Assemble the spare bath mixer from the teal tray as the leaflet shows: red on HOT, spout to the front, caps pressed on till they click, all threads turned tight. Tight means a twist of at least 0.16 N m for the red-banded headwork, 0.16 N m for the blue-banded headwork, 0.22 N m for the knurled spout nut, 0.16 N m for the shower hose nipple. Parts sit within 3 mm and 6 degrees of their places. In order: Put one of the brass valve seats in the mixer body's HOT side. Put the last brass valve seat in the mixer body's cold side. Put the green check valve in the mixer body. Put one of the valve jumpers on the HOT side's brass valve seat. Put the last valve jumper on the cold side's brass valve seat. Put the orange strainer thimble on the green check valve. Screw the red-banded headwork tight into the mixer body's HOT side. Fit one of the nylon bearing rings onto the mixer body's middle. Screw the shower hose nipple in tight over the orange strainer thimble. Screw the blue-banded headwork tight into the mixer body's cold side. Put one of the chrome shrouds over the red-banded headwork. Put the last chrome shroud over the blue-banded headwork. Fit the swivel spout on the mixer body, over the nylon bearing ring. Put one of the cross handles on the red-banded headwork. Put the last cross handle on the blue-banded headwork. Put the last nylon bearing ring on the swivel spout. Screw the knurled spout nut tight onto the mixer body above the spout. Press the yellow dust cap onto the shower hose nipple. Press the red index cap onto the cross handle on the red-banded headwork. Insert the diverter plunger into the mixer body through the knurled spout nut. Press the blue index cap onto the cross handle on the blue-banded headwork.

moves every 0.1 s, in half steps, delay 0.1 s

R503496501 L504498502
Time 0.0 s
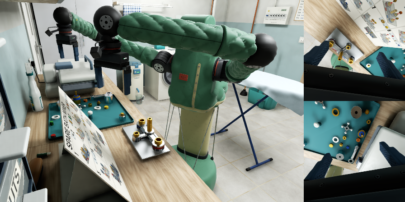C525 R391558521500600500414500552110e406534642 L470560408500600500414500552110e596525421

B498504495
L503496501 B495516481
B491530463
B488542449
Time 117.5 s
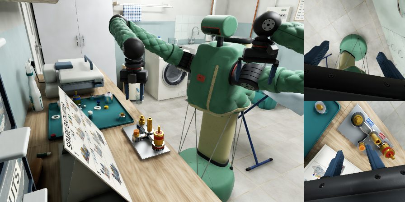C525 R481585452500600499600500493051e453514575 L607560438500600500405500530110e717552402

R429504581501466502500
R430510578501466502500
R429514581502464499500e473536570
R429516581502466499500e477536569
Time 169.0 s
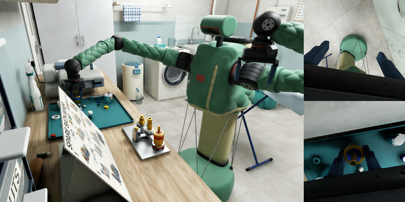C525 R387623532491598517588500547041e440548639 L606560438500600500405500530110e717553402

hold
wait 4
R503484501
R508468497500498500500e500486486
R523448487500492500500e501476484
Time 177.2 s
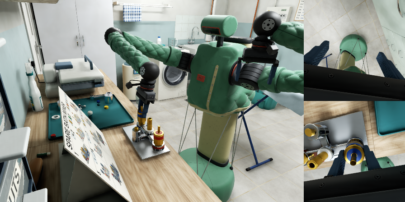C525 R493611458483598492458500591041e446532573 L606560438500600500405500530110e717552402

hold
R501496504
R498498504
hold
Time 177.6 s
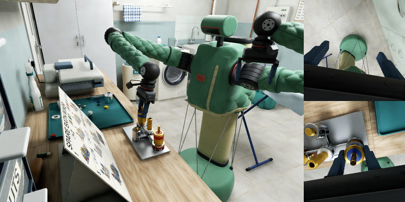C525 R493611458483598492458500591041e446532573 L607560438500600500405500530110e717552402

R499500503
hold
hold
hold
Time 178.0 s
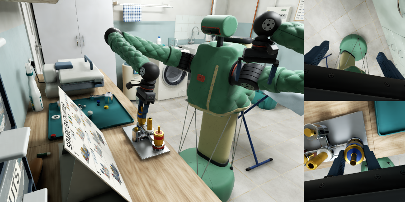C525 R493612458483598492458500591041e446532573 L607560438500600500405500530110e717552402

R499500503
R499504503
R499506503
R499504503
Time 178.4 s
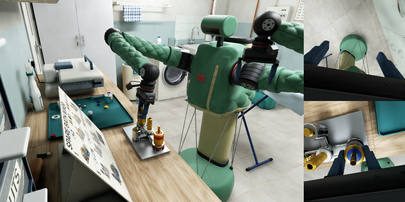C525 R493613458483598492458500591041e446533573 L607560438500600500405500530110e717552402

hold
R499500503500500500510
hold
hold
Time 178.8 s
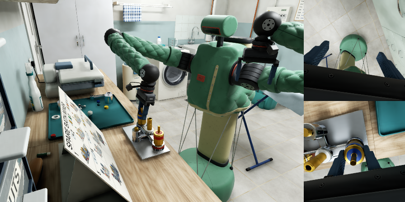C525 R493614458483598492458500591051e446533573 L607560438500600500405500530110e717552402

hold
hold
R502496503501500497500
R502494503503500493500
R502494503505500489500
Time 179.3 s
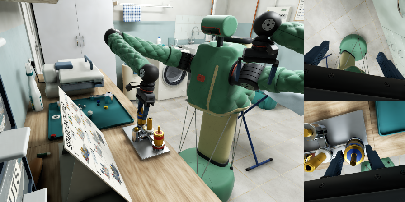C525 R493614458485599493457500590051e445534573 L607560438500600500405500530110e717552402

R502496503507500485500e497514492
R501498504507500485500
R501498504507500485500
R499498503505500487500
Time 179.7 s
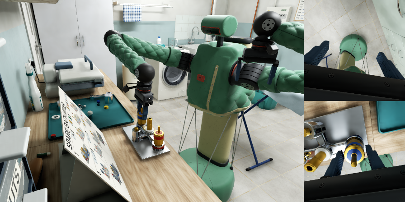C525 R493614459495600498457500590051e445535573 L606560438500600500405500530110e717552402

R501498502
R502498503501500497500
hold
R499498503
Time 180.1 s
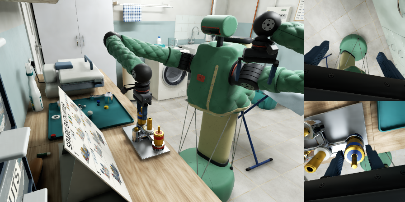C525 R493614459500600500457500590051e444537574 L607560438500600500405500530110e717552402

R499498503500500500460
R499498503500500500460
R499498503500500500460
R499498503500500500490
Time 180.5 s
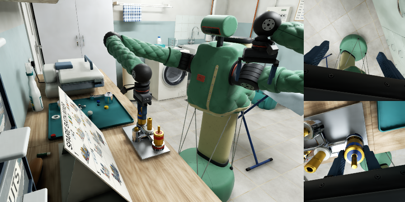C525 R493614459500600500457500590041e444538574 L607560438500600500405500530110e717552402

R499498503500500500490
R499498503500500500490
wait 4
R499500503
R499502503500504500500
R499502503500522500500
R499502503500546500500
R499502503500574500500e508486490
